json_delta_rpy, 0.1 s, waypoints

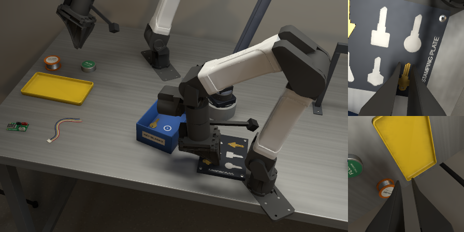R 339 -299 142, 48 -1 -88, 70 61 37, 16. L 128 194 25, -13 8 -99, 61 79 -2, 15. Camera 589 763 796, -37 -66 -66, -89 45 5

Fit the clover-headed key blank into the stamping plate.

{"right": {"position": {"x": -0.8, "y": 0.4, "z": -0.5}, "rotation": {"roll": 0.0, "pitch": 0.3, "yaw": 0.0}}, "left": {"position": {"x": -1.7, "y": 1.1, "z": 3.2}, "rotation": {"roll": 0.3, "pitch": 0.2, "yaw": 0.0}}}
